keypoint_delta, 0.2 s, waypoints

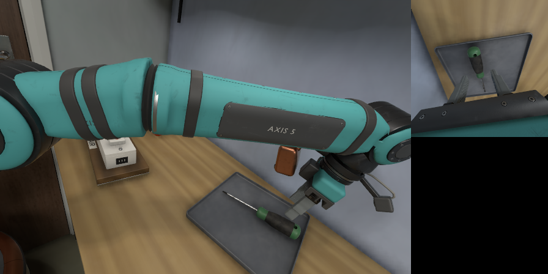R 266 294 308, -21 97 14, -55 0 -83, 51. Camera 389, 9 45 89, 98 -19 0

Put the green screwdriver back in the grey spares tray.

R465435508536507476536507476
